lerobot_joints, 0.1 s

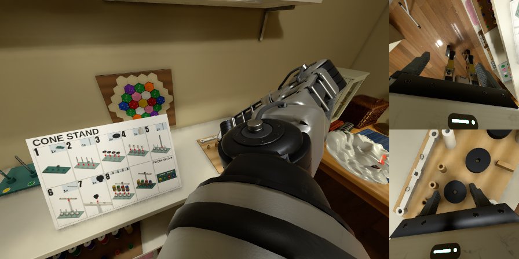R joints 69 112 -118 104 -139 50 120, 132 -665 36, -6 -54 -84, -99 10 0, 71. L joints 134 42 -115 122 120 -80 69, 340 148 309, 0 0 -100, 0 -100 0, 110. Torso joints 468. Base. Head -66 35. Camera 76 -80 537, 33 -74 -58, -91 -41 0
{"right_j1.pos": 68.7, "right_j2.pos": 111.9, "right_j3.pos": -118.1, "right_j4.pos": 103.9, "right_j5.pos": -139.1, "right_j6.pos": 50.1, "right_j7.pos": 119.7, "right_grip.pos": 64, "left_j1.pos": 134.2, "left_j2.pos": 42.4, "left_j3.pos": -115.4, "left_j4.pos": 121.6, "left_j5.pos": 120.5, "left_j6.pos": -80.2, "left_j7.pos": 69.3, "left_grip.pos": 100, "t1.pos": 467.6, "forward.pos": 0.0, "left.pos": 0.0, "turn_left.pos": 0.0, "pan.pos": -65.8, "tilt.pos": 35.5}

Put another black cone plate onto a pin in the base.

{"right_j1.pos": 68.9, "right_j2.pos": 110.4, "right_j3.pos": -119.8, "right_j4.pos": 102.7, "right_j5.pos": -140.0, "right_j6.pos": 49.2, "right_j7.pos": 121.6, "right_grip.pos": 64, "left_j1.pos": 134.2, "left_j2.pos": 42.4, "left_j3.pos": -115.4, "left_j4.pos": 121.6, "left_j5.pos": 120.5, "left_j6.pos": -80.2, "left_j7.pos": 69.3, "left_grip.pos": 100, "t1.pos": 467.6, "forward.pos": 0.0, "left.pos": 0.1, "turn_left.pos": 0.0, "pan.pos": -65.7, "tilt.pos": 35.5}
